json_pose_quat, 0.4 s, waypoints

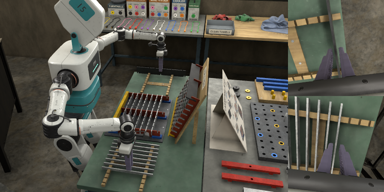R 416 -455 57, 0 0 -100, -8 -100 0, 18. L 476 549 58, 0 0 -100, 7 100 0, 18. Base. Camera 643 -1403 1082, -13 83 -54, 99 14 -2
{"right": {"position": [0.416, -0.455, 0.057], "rotation": [0.000, -0.999, 0.042, 0.000], "gripper": 0.018}, "left": {"position": [0.476, 0.549, 0.058], "rotation": [0.000, 0.037, 0.999, 0.002], "gripper": 0.018}, "base": [0.000, 0.000, 0.000]}

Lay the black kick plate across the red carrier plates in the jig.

{"right": {"position": [0.415, -0.455, 0.058]}, "left": {"position": [0.476, 0.549, 0.054], "rotation": [-0.001, 0.038, 0.999, -0.002], "gripper": 0.000}, "base": [0.000, 0.000, -0.001]}
